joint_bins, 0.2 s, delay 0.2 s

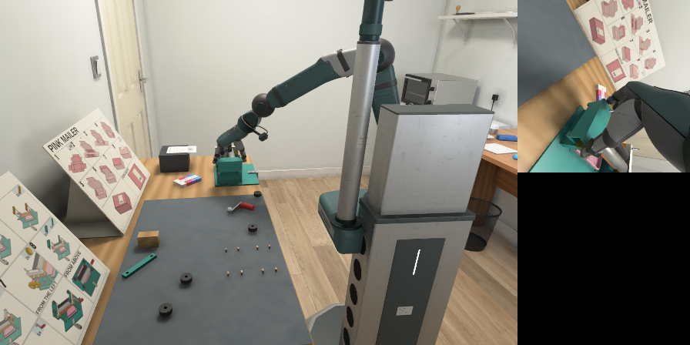R joints -69 9 113 17 -30, 255 498 102, 32 0 -95, -5 100 -1, 63, tips 14 -6 124, 15 99 126, 6 45 62. Torso joints 470. Base. Camera -856 495 527, 92 -8 -39, -9 -100 1

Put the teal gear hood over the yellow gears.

128 128 128 128 128 176 128 123 127 128 132 127 128 128 128 128 128 128 128
